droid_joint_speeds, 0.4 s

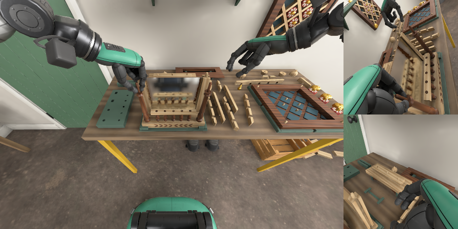R joints 79 68 -50 98 -72 66 -164, 551 -221 210, -19 53 -82, 94 35 0, 28, tips 14 25 124, 24 68 125, 6 68 125, -10 40 66, -22 39 59. L joints 107 65 -79 124 97 -59 0, 463 102 201, 9 -6 -99, -50 86 -9, 0, tips 15 -36 124, 16 -54 126, 6 -43 73, -10 -41 64, -21 -39 58. Torso joints 168. Base. Head 0 38. Camera 180 0 424, 63 0 -78, 0 -100 0

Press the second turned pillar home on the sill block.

[0.00, -0.01, 0.00, -0.01, -0.01, 0.01, 0.00, 0.70, 0.000, 0.000, 0.000, 0.000, 0.000, 0.000, 0.000, 0.000, 0.000, 0.000, 0.000, 0.000, 0.000, 0.000, 0.000, -0.05, 0.01, -0.03, 0.01, -0.05, 0.05, -0.01, 1.00, 0.000, -0.005, -0.002, 0.000, 0.004, -0.001, 0.000, 0.000, -0.007, 0.000, 0.000, -0.006, 0.002, -0.003, -0.008, -0.001, 0.000, 0.000, 0.000, 0.00, 0.00]
